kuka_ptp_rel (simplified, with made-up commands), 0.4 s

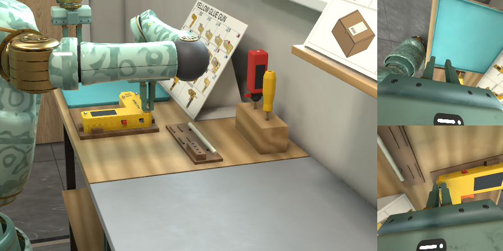R joints 106 28 -89 108 -126 111 -26, 487 -81 69, 0 0 -100, -95 32 0, 8. L joints 113 61 -78 124 -124 128 90, 443 259 160, 0 0 -100, 94 -33 0, 25. Torso joints 179. Base. Camera -347 -1388 616, 56 75 -36, 81 -59 2

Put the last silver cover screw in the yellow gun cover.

R: PTP_REL {A1 -0.12, A2 -0.10, A3 -0.12, A4 -0.19, A5 -0.03, A6 -0.16, A7 -0.01}
R: GRIP(7.2)
